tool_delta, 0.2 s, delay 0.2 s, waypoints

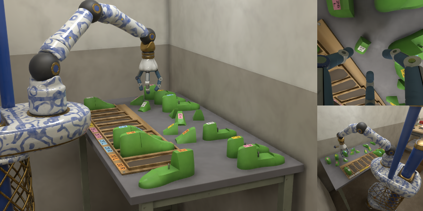R -55 502 2061, 0 100 0, 82 0 -58, 62, tips 0 -45 146, 31 18 147, -31 17 147. Base. Camera 1456, 0 27 96, 100 2 0

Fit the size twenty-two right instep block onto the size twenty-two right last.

R500500500500500500501t500487500i496497501m505498501
